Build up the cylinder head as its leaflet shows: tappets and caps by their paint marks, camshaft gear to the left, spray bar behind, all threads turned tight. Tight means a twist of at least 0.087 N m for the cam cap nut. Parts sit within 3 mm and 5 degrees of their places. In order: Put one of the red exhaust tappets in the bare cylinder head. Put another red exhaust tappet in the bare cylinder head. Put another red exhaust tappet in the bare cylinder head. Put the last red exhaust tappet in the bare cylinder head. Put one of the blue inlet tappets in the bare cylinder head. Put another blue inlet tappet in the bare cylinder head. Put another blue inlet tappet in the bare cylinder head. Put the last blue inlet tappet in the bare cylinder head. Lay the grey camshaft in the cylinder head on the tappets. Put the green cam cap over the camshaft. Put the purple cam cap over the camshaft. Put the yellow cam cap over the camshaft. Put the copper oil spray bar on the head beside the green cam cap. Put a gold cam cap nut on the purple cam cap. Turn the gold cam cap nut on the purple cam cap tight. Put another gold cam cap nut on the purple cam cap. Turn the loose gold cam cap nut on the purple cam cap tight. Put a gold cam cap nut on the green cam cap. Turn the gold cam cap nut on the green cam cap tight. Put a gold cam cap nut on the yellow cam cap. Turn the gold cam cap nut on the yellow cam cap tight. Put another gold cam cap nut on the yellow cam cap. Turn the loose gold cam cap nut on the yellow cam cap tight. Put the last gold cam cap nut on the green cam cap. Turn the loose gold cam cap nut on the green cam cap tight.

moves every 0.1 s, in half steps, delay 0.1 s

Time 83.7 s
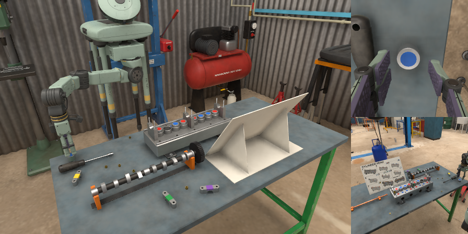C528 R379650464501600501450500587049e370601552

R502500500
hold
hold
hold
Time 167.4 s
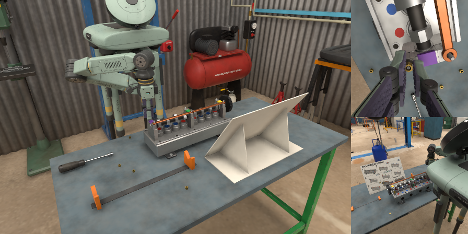C528 R468620483500600500522500403011e386577513

R500500500500498500500
R500502500500476500500
R500502502500448500500
R500502502500418500500
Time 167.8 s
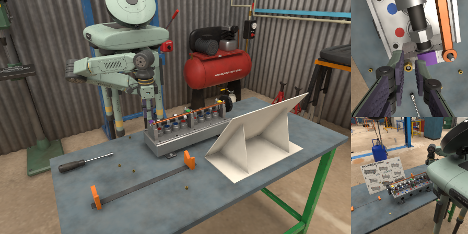C528 R468620483500600500528500404014e386578513

R500502500500396500500e500532478
R502502500500382500500e501508494
R500500500500380500500e501494504
R500500500500382500500e499492506
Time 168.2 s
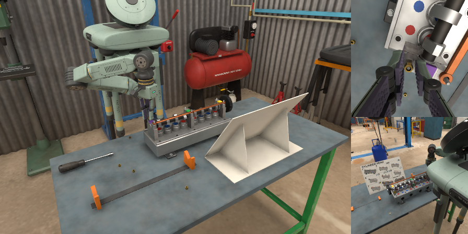C528 R468621483500600500583500445014e385584508

R500500500500380500500e500500500
R500500500500382502500e501504496
R500500500500382502500e501504496
R500500500500382500500e500498502
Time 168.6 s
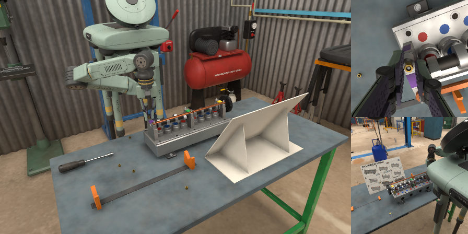C528 R468621483500600500596500527014e385584509

R500500500500378500500e499494504
R500500500500382500500e500500500
R500500500500380500500e500502500
R500500500500380500500e500502500
